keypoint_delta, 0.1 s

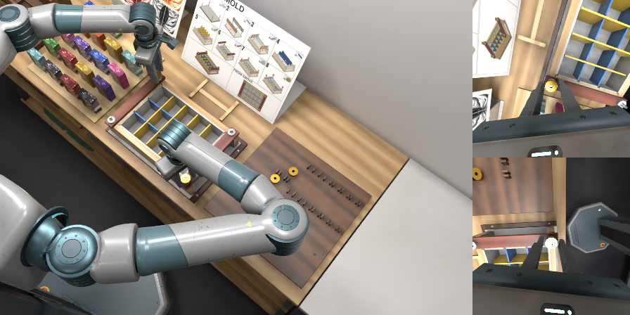R -144 1262 499, 0 100 0, -78 0 -62, 38. L -252 1262 863, 0 100 -1, -24 -1 -97, 38. Camera 1379, 0 91 41, 100 0 0

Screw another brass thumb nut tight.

R500500499501500501500500501 L500500500499500500500500500
